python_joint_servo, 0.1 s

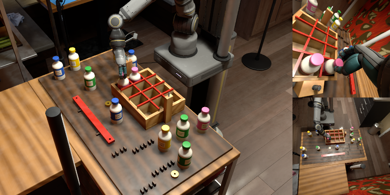R joints -30 15 -37 111 56 54 -99, 468 75 141, 0 0 -100, 50 87 0, 20, tips 12 22 104, 20 56 105, 5 55 105. Torso joints 524. Base. Camera 992 979 977, -43 -59 -68, -81 58 0
arm.servo_j([-0.517, 0.263, -0.644, 1.943, 0.976, 0.940, -1.727])
arm.gripper.move(0.020)
arm.move_thumb(0.012, 0.022, 0.104)
arm.move_index(0.020, 0.056, 0.105)
arm.move_middle(0.005, 0.055, 0.105)
torso.move(0.524)
base.move(0.000, 0.000, 0.000)

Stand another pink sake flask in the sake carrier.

arm.servo_j([-0.514, 0.270, -0.640, 1.948, 0.987, 0.934, -1.739])
arm.gripper.move(0.006)
arm.move_thumb(0.013, 0.029, 0.102)
arm.move_index(0.019, 0.052, 0.104)
arm.move_middle(0.005, 0.051, 0.104)
